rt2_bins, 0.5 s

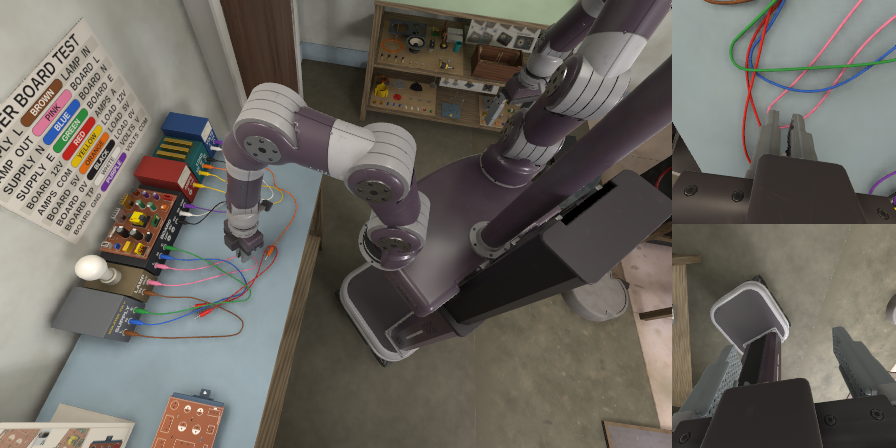R 189 -353 226, 0 0 -100, -35 -94 0, 94. L 287 469 76, -7 28 -96, 97 23 0, 12. Base. Camera -81 448 872, 35 -27 -90, -56 -83 4

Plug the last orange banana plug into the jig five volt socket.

0 128 128 128 128 128 128 0 94 132 122 122 127 153 223 128 128 128
